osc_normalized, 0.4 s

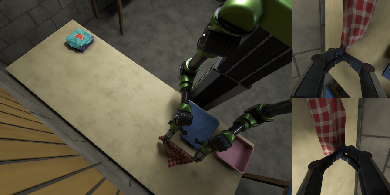R 429 -137 147, 70 -3 -71, 71 -3 70, 0, tips 0 -5 144, 12 3 145, -12 4 146. L 437 87 148, 70 -3 -71, -71 3 -70, 0, tips 0 8 145, 12 -2 146, -12 -3 147. Base. Camera 610 -275 1113, -34 -12 -93, -54 84 8

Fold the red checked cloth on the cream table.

[0.022, -0.004, 0.164, 0.002, -0.086, 0.002, 1.00, 0.000, 0.000, 0.000, 0.000, 0.000, 0.000, 0.000, 0.000, 0.000, 0.022, -0.003, 0.165, 0.001, -0.098, 0.005, 1.00, 0.000, 0.000, 0.000, 0.000, 0.000, 0.000, 0.000, 0.000, 0.000, 0.000, 0.000, 0.000]
